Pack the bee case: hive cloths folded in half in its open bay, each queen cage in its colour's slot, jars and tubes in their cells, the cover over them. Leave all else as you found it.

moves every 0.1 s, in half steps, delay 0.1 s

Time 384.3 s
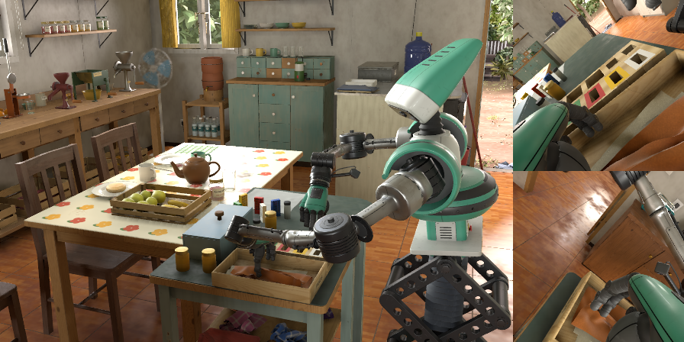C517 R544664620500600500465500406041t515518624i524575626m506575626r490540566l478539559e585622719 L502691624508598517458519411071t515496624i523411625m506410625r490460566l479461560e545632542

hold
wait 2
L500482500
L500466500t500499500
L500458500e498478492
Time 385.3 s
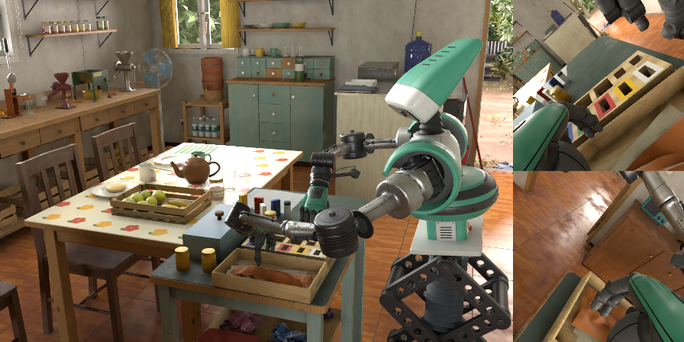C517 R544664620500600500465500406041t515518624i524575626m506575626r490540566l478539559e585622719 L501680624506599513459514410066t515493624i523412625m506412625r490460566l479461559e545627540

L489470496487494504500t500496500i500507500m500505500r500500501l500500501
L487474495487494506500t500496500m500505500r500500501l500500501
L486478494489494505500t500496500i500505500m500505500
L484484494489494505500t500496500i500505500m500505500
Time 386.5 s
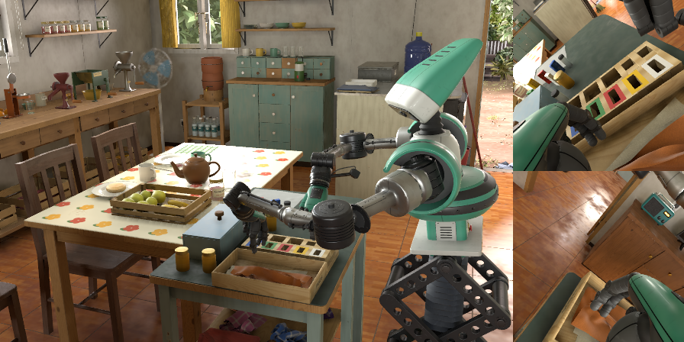C517 R543664619500600500465500406041t515518624i524575626m506575626r490540566l478539559e585622718 L496673622500600500465500406038t515479624i523426625m506426625r490459566l479461560e543623542

R464522471 L476492518500496500500
R462526467i500499500m500499500 L475492517500496500500
R462530467 L477492516500496500500
R463534469t500501500i500498500 L480492514500494500500
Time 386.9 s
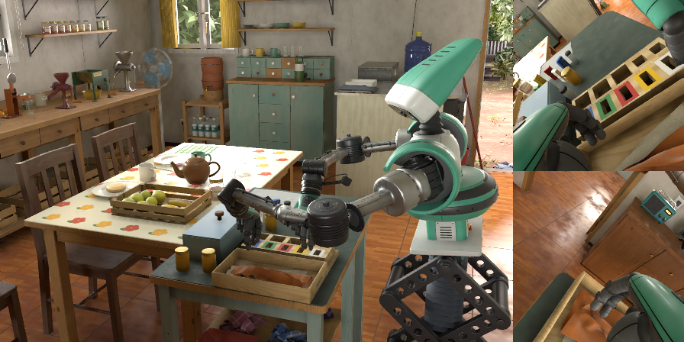C517 R535670613500600501465501406040t515519624i524574626m506574625r490540566l478539559e581625710 L491672626500600500468500405041t515481624i523425625m506425625r490460566l479461560e540623547

R465536473 L484494512500494500500
R467538474m500499500 L486496509
R471540476t500501500 L490498507500498500500
R473542480 L493500503
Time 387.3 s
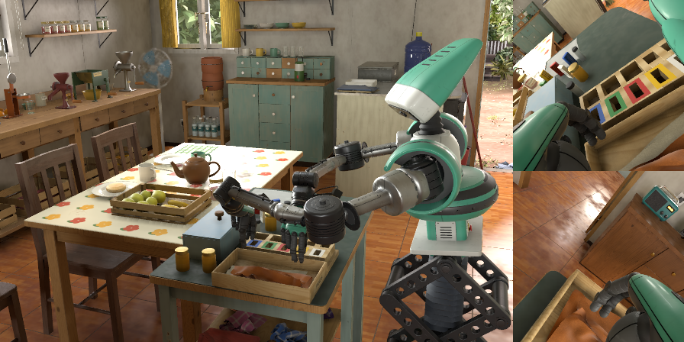C517 R528678607500600501465501406038t515520624i524573626m506573625r490540566l478539559e579628701 L488671628501600500471501404041t515481624i523425625m506425625r490460566l479461560e539623549

R476542483 L494500501
R481538485
R488524490e498506486
Re499498498 L501498502e499494498
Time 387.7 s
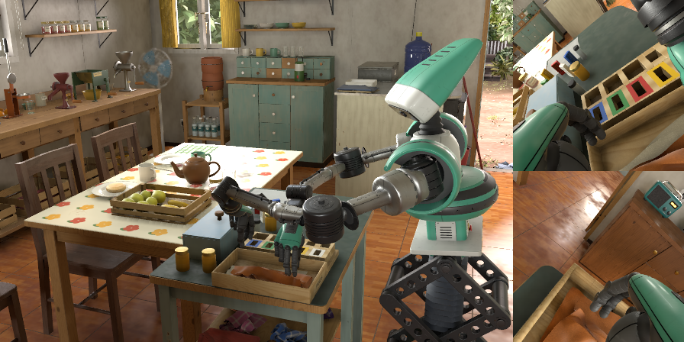C517 R524685604500600500465501406037t515520624i524573626m506573625r490540566l478539559e578631696 L487671628501600500471501404041t515481624i523425625m506425625r490460566l479461560e538624550

hold
hold
hold
hold
R504504494t500502500i500498500m500498500
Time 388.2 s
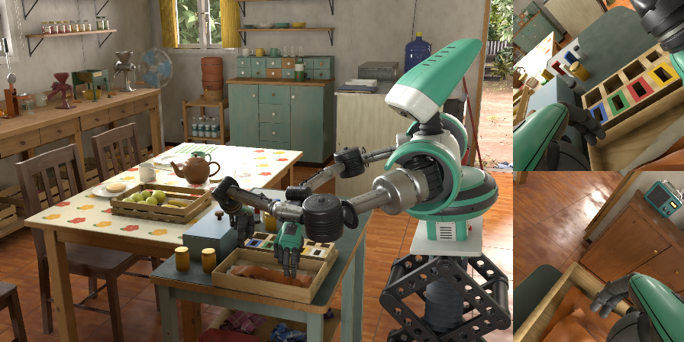C517 R524685604500600500465500406037t515520624i524573626m506573625r490540566l478539559e578631696 L487671628500600500471501404041t515481624i523425625m506425625r490460566l479461560e538623550

R506506488t501505499i499496499m500497499
R506508486t500502500m500498500
R507506488t500505499i500496499m500497499
R505504491t501512497i500493498m500494498r500500497l501500498
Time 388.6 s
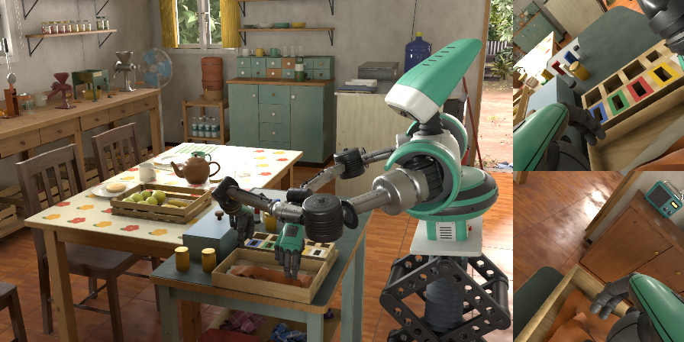C517 R525687602500600500465500406031t515524624i523569625m506571625r490540566l478539559e578632694 L487671628500600500471500404041t515481624i523425625m506425625r490460566l479461560e538623550

Rt500501500i501500500m500499500r499500500l501500501
Rt501507499i499497500m500496500r500500499l501500499
Rt499493502i500504501m500503501r500500502l500500502
R503502501i500503501m500502501r500500501l500500501
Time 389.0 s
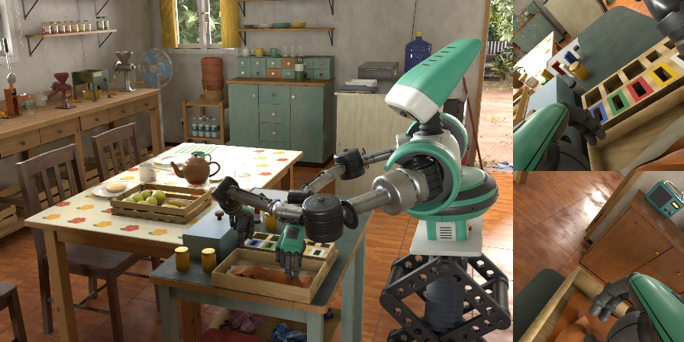C517 R525687601500600500465500406021t516530623i523566625m506567625r490540565l479539559e578632694 L487671628500600500471500404041t515481624i523425625m506425625r490460566l479461560e538623550

R503510501
R500520500
R500520500
R500514500
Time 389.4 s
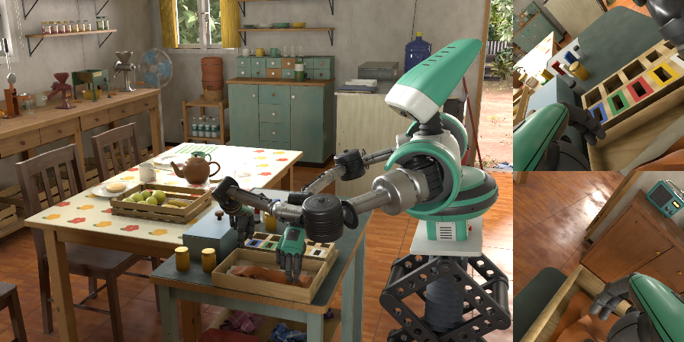C517 R525690601500600500465500406030t515524624i524569626m506569625r490540566l479539560e579633694 L487671628500600500471500404041t515481624i523425625m506425625r490460566l479461560e538623550

R500508500
hold
hold
Rt500504500i500497500m500497500
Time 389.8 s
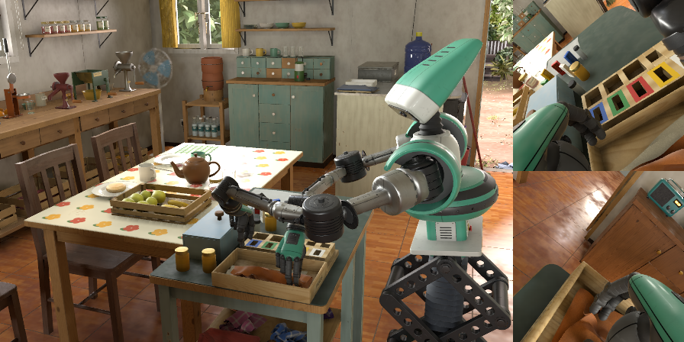C517 R525691601500600500465500406030t515524624i524569626m506569625r490540566l479539560e579634693 L487671628500600500471500404041t515481624i523425625m506425625r490460566l479461560e538623550

Rt500506500i500494500m500495500
Rm500494500
Rt500505500i500494500m500494500
Rt500504500i500494500m500494500
Rt500504500i500494500m500494500
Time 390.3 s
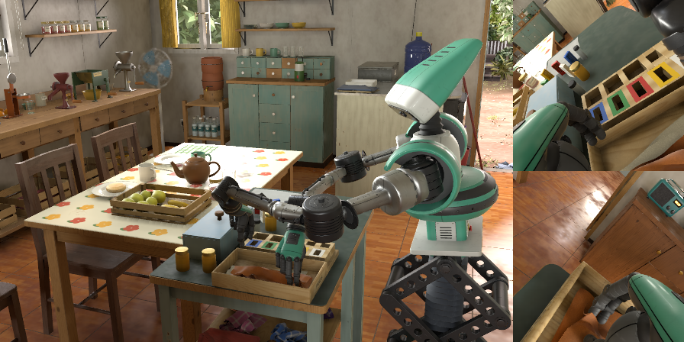C517 R525691601500600500465500406017t515531624i524562626m506562626r490540566l479539560e579634693 L487671628500600500471500404041t515481624i523425625m506425625r490460566l479461560e538623550

Rt500504500i500494500m500494500
Rt500504500i500494500m500494500
Rt500505500i500494500m500494500
Rt500505500i500493500m500494500
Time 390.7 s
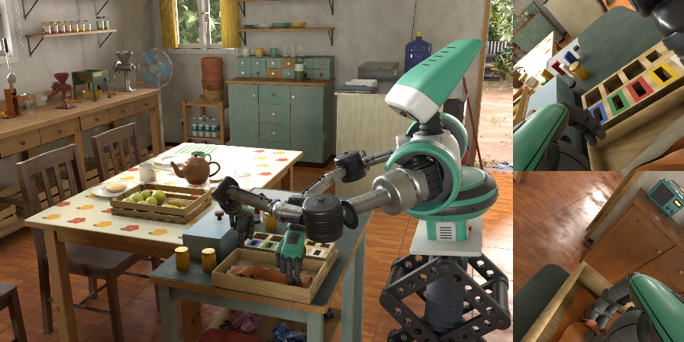C517 R525691601500600500465500406005t515535624i524555626m506555626r490540566l479539560e579634693 L487671628500600500471500404041t515481624i523425625m506425625r490460566l479461560e538623550

Rt500505500i500493499m500494500
Rt500506499i500493498m500493499
Rt500506499i499495499m500496499
Rt501513496i497494498m499493496r500500499l500500499
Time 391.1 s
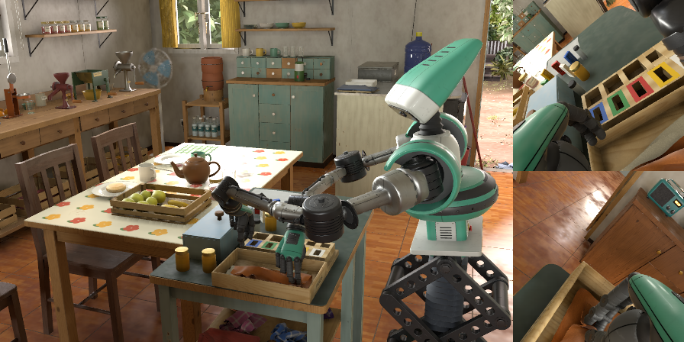C517 R525691601500600500465500406000t515535626i525550626m507551627r490540566l479539560e579634693 L487671628500600500471500404041t515481624i523425625m506425625r490460566l479461560e538623550

Rt502521493i496491496m498490494r500500497l500500497
Rt502526490i496488495m498487493l501500497
Rr500500497
Rr500500497l501501498
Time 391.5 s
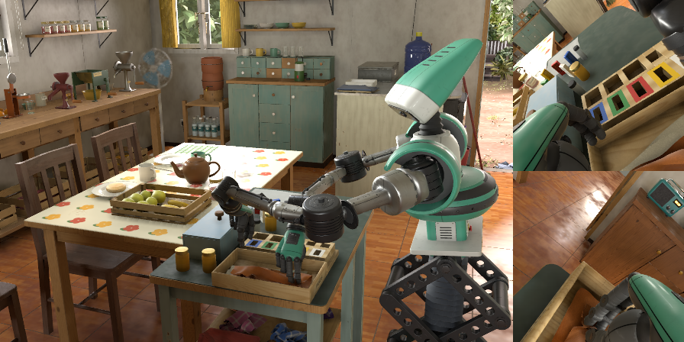C517 R525691601500600500465500406000t514536625i525549625m504549626r490540563l479539557e579634693 L487671628500600500471500404041t515481624i523425625m506425625r490460566l479461560e538623550

Rl501500498
Rr500500497l500500498
Rr500500497l500500498
Rl500500498
Rr500501497l500501498
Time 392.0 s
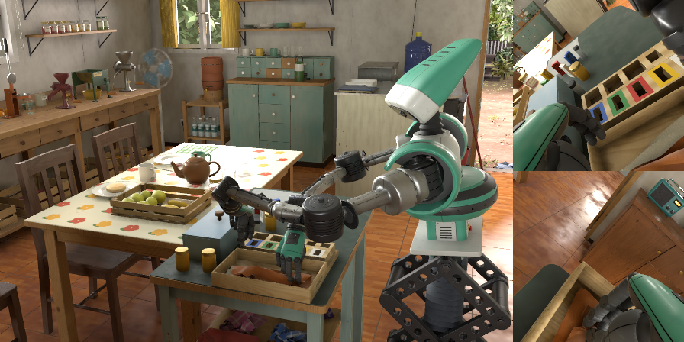C517 R525691601500600500465500406000t514537625i525549625m504549626r490540559l479540554e579634693 L487671628500600500471500404041t515481624i523425625m506425625r490460566l479461560e538623550

R500498500l500501498
R498488501
R498478501r500501499l500501499
R498472501l500501499
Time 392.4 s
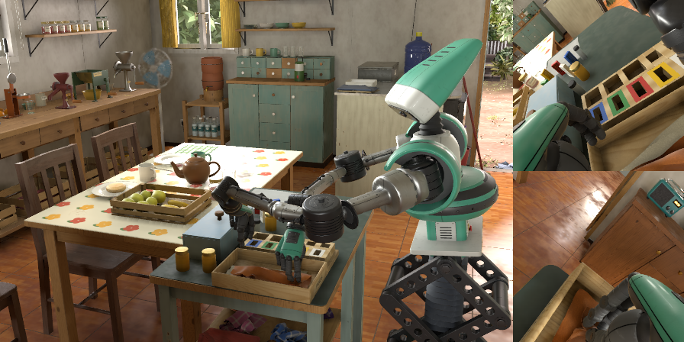C517 R525689602500600500465500406000t514537625i525548625m504548626r490541557l478541552e578633694 L487671628500600500471500404041t515481624i523425625m506425625r490460566l479461560e538623550

R498468501r500501499
R496466502r500501499
R496466500
R496466500r499502499
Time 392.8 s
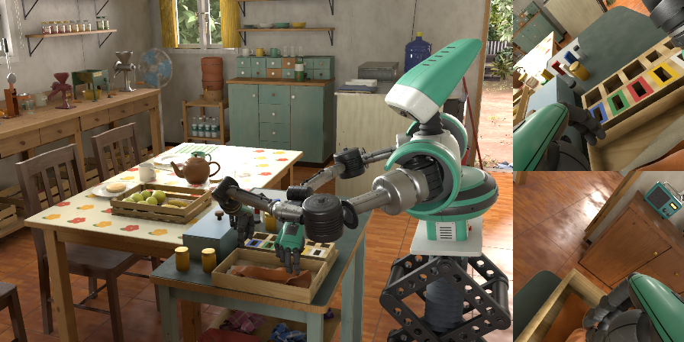C517 R524683602500600500465500406000t514537625i525548625m504548626r490542556l478542551e578630694 L487671628500600500471500404041t515481624i523425625m506425625r490460566l479461560e538623550

R495464498e496480500
R495466498e495478498
R495468498
R493470499
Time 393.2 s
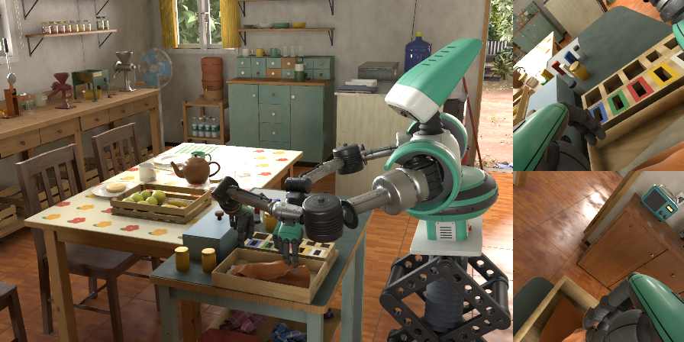C517 R523676601500600500465500406000t514537625i525548625m504548626r490543556l478542551e577626694 L487671628500600500471500404041t515481624i523425625m506425625r490460566l479461560e538623550

R493474499
hold
R500494500
hold
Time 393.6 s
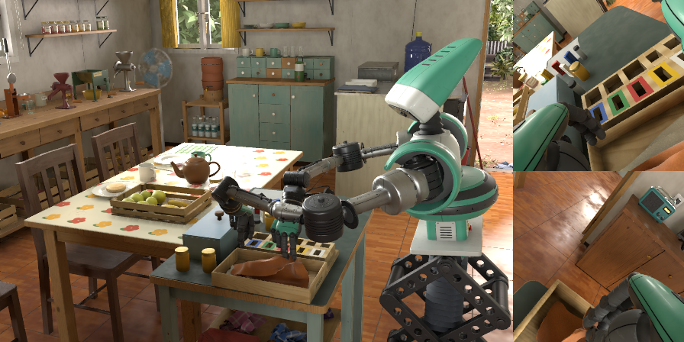C517 R522672601500600500465500406000t514537625i525548625m504548626r489543556l478542551e576625693 L487671628500600500471500404041t515481624i523425625m506425625r490460566l479461560e538623550

hold
hold
hold
L512518470500504500500t500502500i500498500m500498500
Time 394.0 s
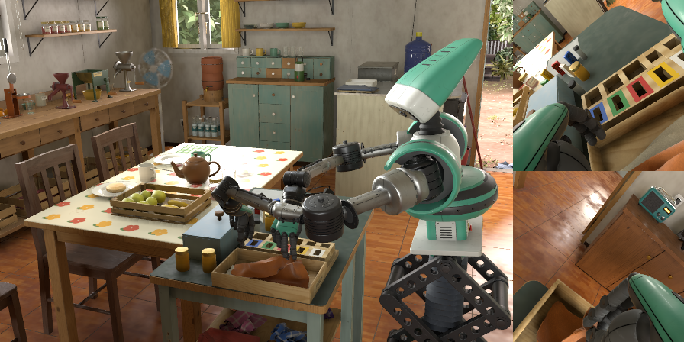C517 R522672601500600500465500406000t514537625i525548625m504548626r489543556l478542551e576625693 L487671628500600500471500404041t515481624i523425625m506425625r490460566l479461560e538623550

L523538442500508500500t500503500i500497500
L523558442500508500500
L515562466500508500500m500499500
L507544488500506500500
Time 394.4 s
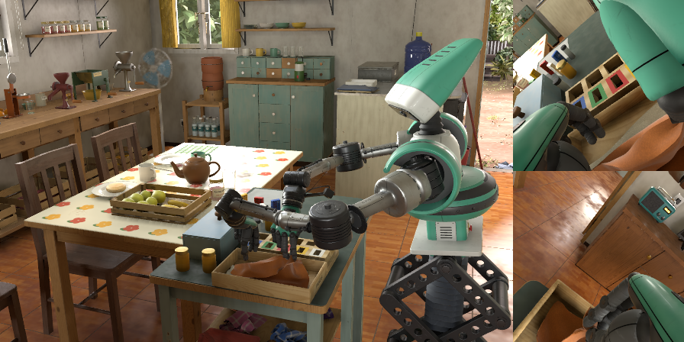C517 R522672601500600500465500406000t514537625i525548625m504548626r489543556l478542551e576625693 L491681618500600500466500406046t515484624i523422625m506423625r490460566l479461560e542626543

hold
hold
L502498499
L502500499
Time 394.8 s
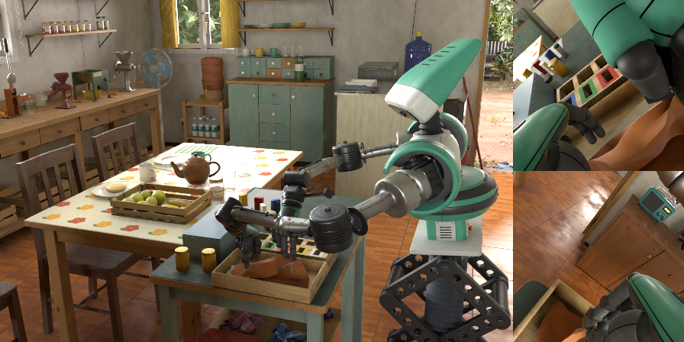C517 R522672601500600500465500406000t514537625i525548625m504548626r489543556l478542551e576625693 L491684618500600500465500406047t515484624i523422625m506422625r490460566l479461560e543626543

L500512500
L500524500
L500528500
L500524500
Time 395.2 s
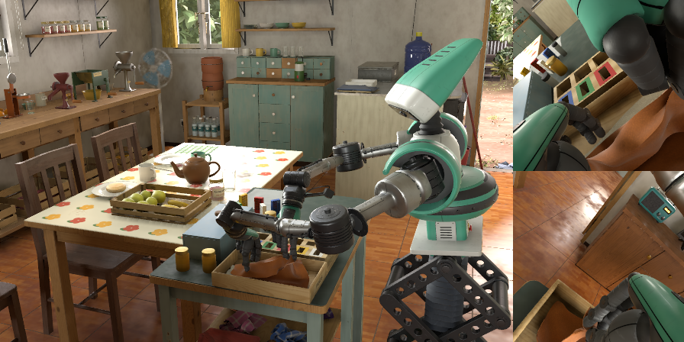C517 R522672601500600500465500406000t514537625i525548625m504548626r489543556l478542551e576625693 L491688618500600500465500406047t515484624i523422625m506422625r490460566l479461560e543628544

L501516502
L500512500
hold
hold
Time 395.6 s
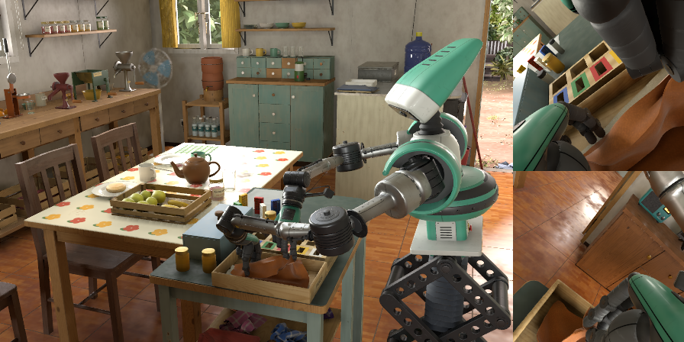C517 R522672601500600500465500406000t514537625i525548625m504548626r489543556l478542551e576625693 L491690618500600500465500406047t515484624i523422625m506422625r490460566l479461560e543629545

hold
Lt500495500i500504500m500505500
hold
Lt500495500i500504500
Lt500496500i500504500m500505500
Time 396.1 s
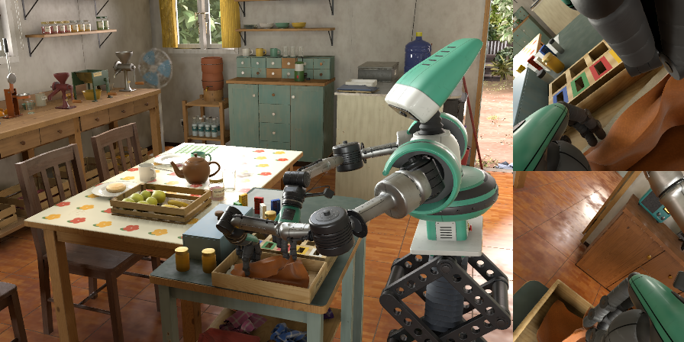C517 R522672601500600500465500406000t514537625i525548625m504548626r489543556l478542551e576625693 L491690618500600500465500406038t515479624i523426625m506427625r490460566l479461560e543629545

Lt500496500i500504500
Li500504500m500505500
Lt500496500i500504500m500505500
Lt500496500i500504500
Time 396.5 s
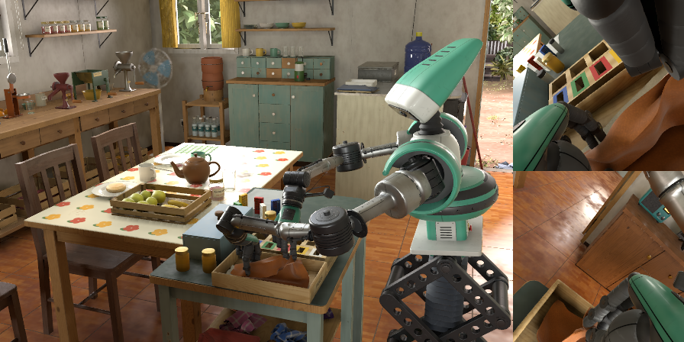C517 R522672601500600500465500406000t514537625i525548625m504548626r489543556l478542551e576625693 L491690618500600500465500406029t515476624i523431625m506432625r490460566l479461560e543629545

Lt500496500i500504500m500505500
Lt500496500i500504500m500505500
Lt500496500i500504500
Lt500496500i500504500m500505500
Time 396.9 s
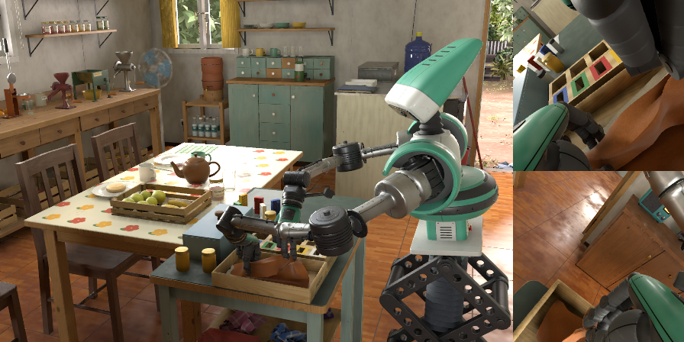C517 R522672601500600500465500406000t514537625i525548625m504548626r489543556l478542551e576625693 L491690618500600500465500406019t515471624i523436625m506438625r490460566l479461560e543629545

Lt500496500i500504500m500505500
Lt500496500i500504500m500505500
Lt500496500i500504500m500505500
Lt500495500i500504500m500505500
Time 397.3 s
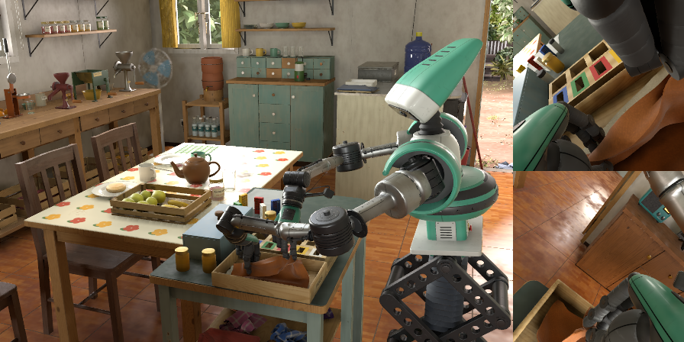C517 R522672601500600500465500406000t514537625i525548625m504548626r489543556l478542551e576625693 L491690618500600500465500406010t516467624i523440625m506444625r490460566l479461560e543629545

Lt499495500i500504500m500505500
Lt499495500i500504500m500505500
Lt500494500i500505500m500506500
Lt500493499i500506500m500507499
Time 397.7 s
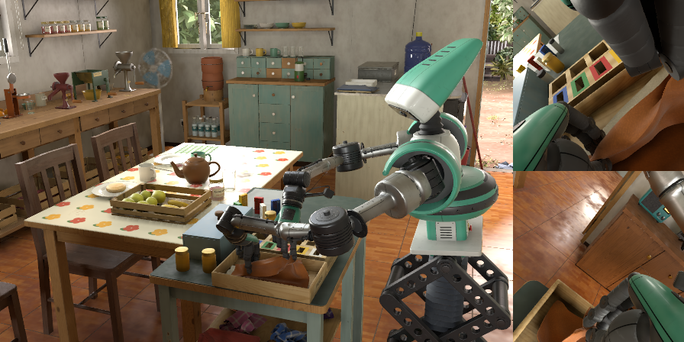C517 R522672601500600500465500406000t514537625i525548625m504549626r489543556l478542551e576625693 L491690618500600500465500406004t515464625i524443626m507447627r490460566l479461560e543629545

Lt500497499i500507499
Li500508499m499504498
Li500507499m499504498
Lt501485496i498505498m499508496r500500499l500500499
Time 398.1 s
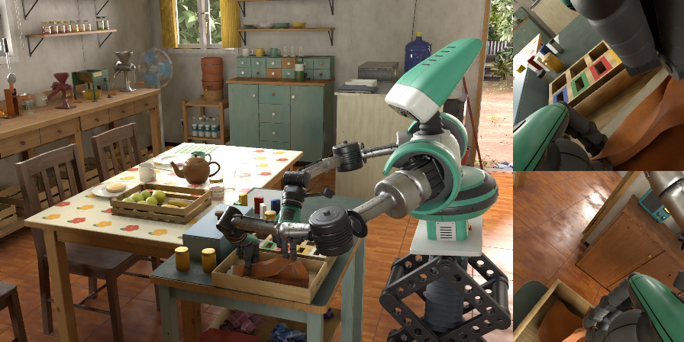C517 R522672601500600500465500406000t514537625i525548625m504549626r489543556l478542551e576625693 L491690618500600500465500406002t515466626i525449626m507449627r490460566l479461560e543629545

Lt502476492i497507496m499511494r500500497l500500497
Lt503469488i496509495m498515492
Lt503469488i497509495r500500497
Li497509495r500500497l501499497
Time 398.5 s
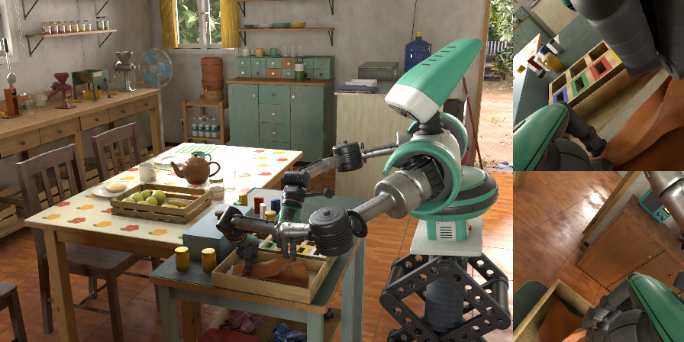C517 R522672601500600500465500406000t514537625i525548625m504549626r489543556l478542551e576625693 L491690618500600500465500406000t514466626i523451625m507450627r490460563l479461557e543629545

hold
Li498509495r500500497
Li498509495r500500497l500500498
Li498509495l500500498
Lr500499497l500500498
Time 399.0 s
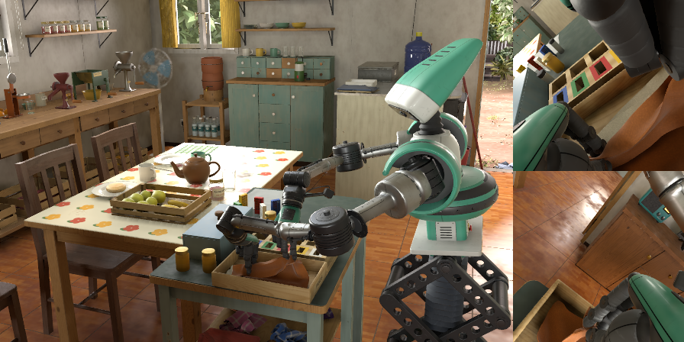C517 R522672601500600500465500406000t514537625i525548625m504549626r489543556l478542551e576625693 L491690618500600500465500406000t514466626i523451625m506449627r490460560l479460554e543629545

R500498500 L500490500i498509495l500499498
R501496502 L499474498i498509495
R502492504 L499458498r499499499
R504488505e498484510 L499448498l500499499e498476492
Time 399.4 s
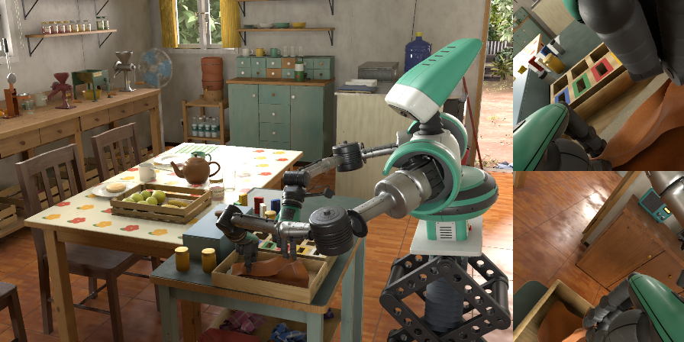C517 R522672602500600500465500406000t514537625i525548625m504549626r489543556l478542551e576625694 L491687617500600500465500406000t514466626i523451625m506449627r490459557l479459552e543628544

R505482506e498472514 L500440500r500499499
R505476511e497470517 L501434502r500499499
R507466514e500476518 L502432504r500498499
R510458515e503482521 L502428504
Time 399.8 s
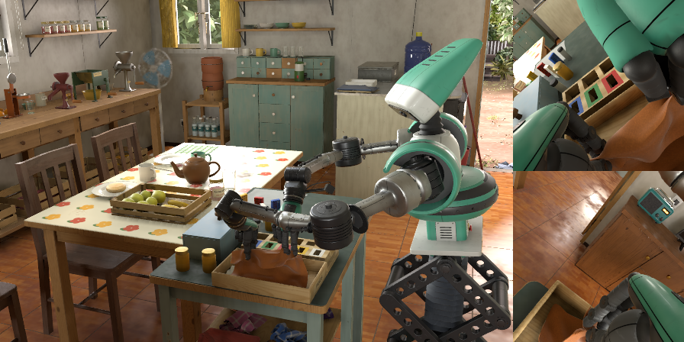C517 R523668603500600500465500406000t514537625i525548625m504549626r489543556l478542551e576620697 L491675618500600500465500406000t514466626i523451625m506449627r490458556l478458551e542623542

R509450518e502470521 L501424506
R511450517e502464521 L503428510
R511448517e503460521 L505432511
R508446516e504460518 L505434515
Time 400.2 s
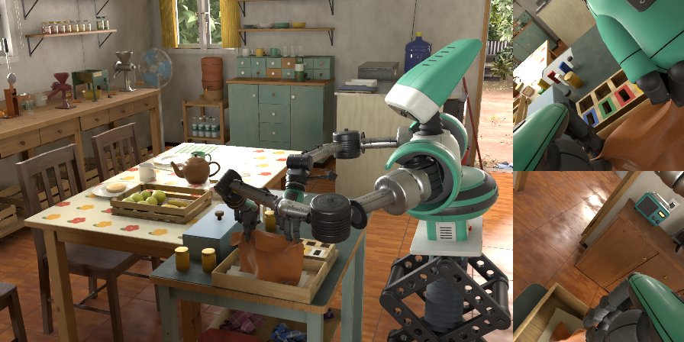C517 R525658607500600500465500406000t514537625i525548625m504549626r489543556l478542551e576613701 L491660619500600500465500406000t514466626i523451625m506449627r490457556l478458551e541618543

R508446516e503466516 L506438517
R508450516e504476513 L509444518
R505460511e504482509 L507456514
R503478505
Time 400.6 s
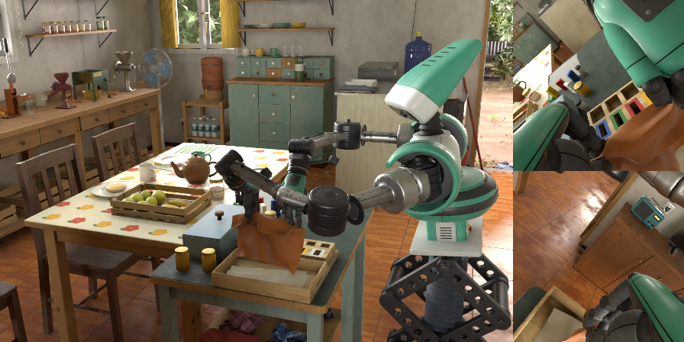C517 R526648610500600500465500406000t514537625i525548625m504549626r489543556l478542551e577607704 L492647623500600501465501406000t514466626i523451625m506449627r490457556l478458551e540614545

R501496502
hold
hold
hold
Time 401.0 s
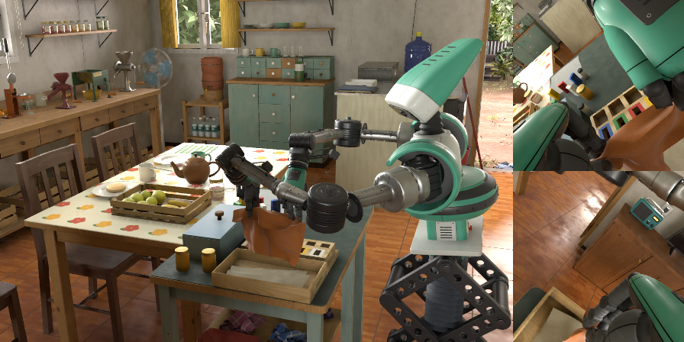C517 R526646610500600500465500406000t514537625i525548625m504549626r489543556l478542551e577607704 L493646623500600501465501406000t514466626i523451625m506449627r490457556l478458551e539614545

hold
hold
L500498500
hold
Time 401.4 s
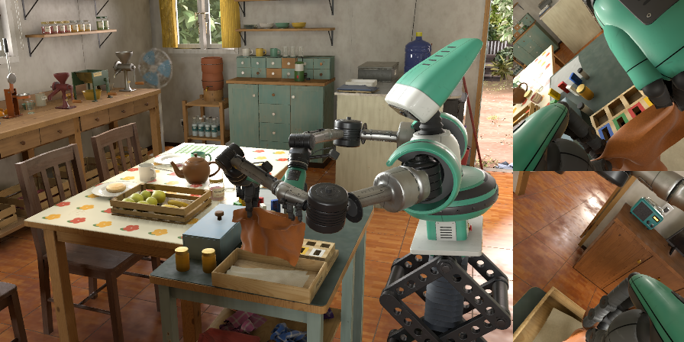C517 R526646610500600500465500406000t514537625i525548625m504549626r489543556l478542551e577607704 L493646623500600501465501406000t514466626i523451625m506449627r490457556l478458551e539614545

hold
hold
hold
hold
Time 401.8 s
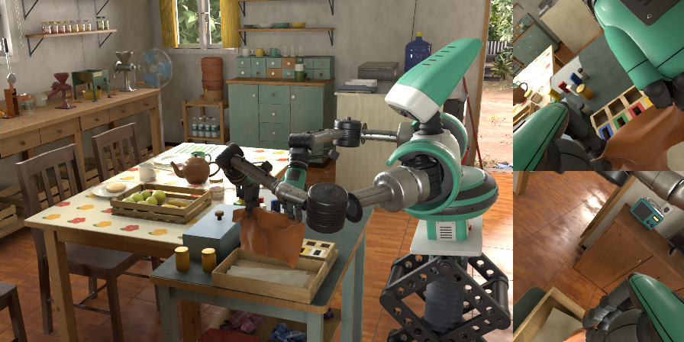C517 R526646610500600500465500406000t514537625i525548625m504549626r489543556l478542551e577607704 L493646623500600501465501406000t514466626i523451625m506449627r490457556l478458551e539614545

hold
hold
hold
hold
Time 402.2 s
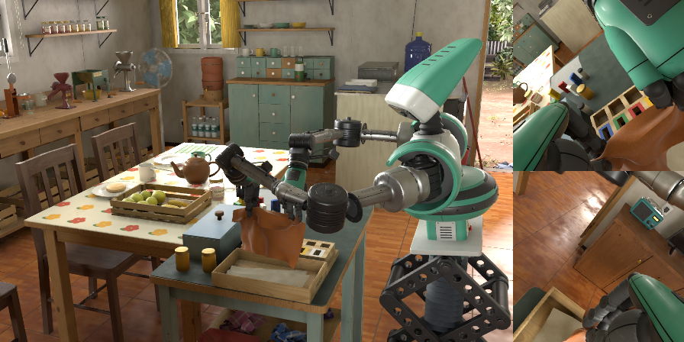C517 R526646610500600500465500406000t514537625i525548625m504549626r489543556l478542551e577607704 L493646623500600501465501406000t514466626i523451625m506449627r490457556l478458551e539614545

hold
hold
hold
hold
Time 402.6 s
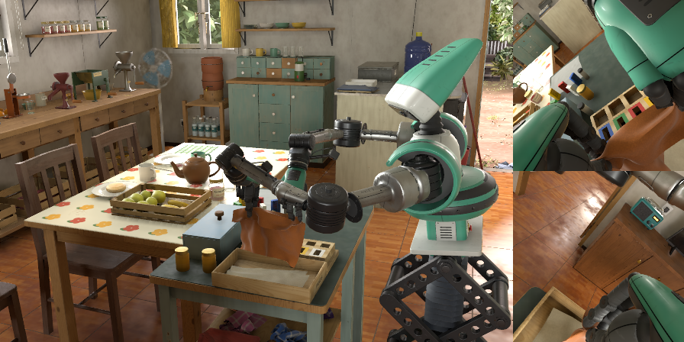C517 R526646610500600500465500406000t514537625i525548625m504549626r489543556l478542551e577607704 L493646623500600501465501406000t514466626i523451625m506449627r490457556l478458551e539614545

hold
R510488520 L510488520
R520478541 L520478541
R527472556 L527472556498500501500
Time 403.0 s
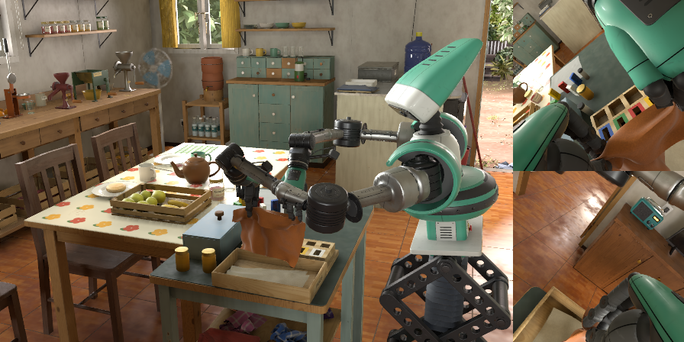C517 R527645613500600500465500406000t514537625i525548625m504549626r489543556l478542551e579606708 L494645625500600501465501406000t514466626i523451625m506449627r490457556l478458551e539614547

R529474559 L529476559
R531480559 L529480559
R531486560e532496558 L531486560
R535492563e538498560 L535490563
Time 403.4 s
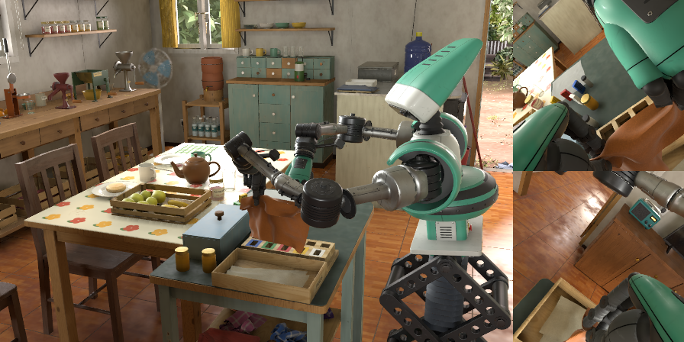C517 R533640625499600500465500406000t514537625i525548625m504549626r489543556l478542551e585606720 L499640638500600500465500406000t514466626i523451625m506449627r490457556l478458551e536613553

R537494567e543500561 L537494567
R539494568 L539494568
R540496569 L542496569e489494537
R541496571 L543496570e489492541
